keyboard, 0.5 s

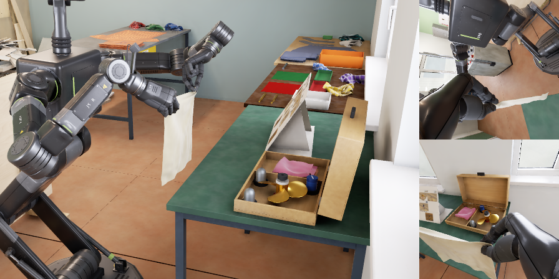R -112 423 1347, 17 75 63, 96 1 -27, 0, tips 15 37 126, 25 47 125, 8 48 126, -10 43 56, -22 42 51. L -45 421 1586, 7 84 -53, 99 0 13, 0, tips 15 -43 125, 26 -49 125, 8 -50 126, -10 -43 56, -22 -42 51. Base. Camera 1556, 1 36 93, 100 -2 0

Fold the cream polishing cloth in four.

R> a12 f4 w4 l1 L> a9 f3 w2 q1
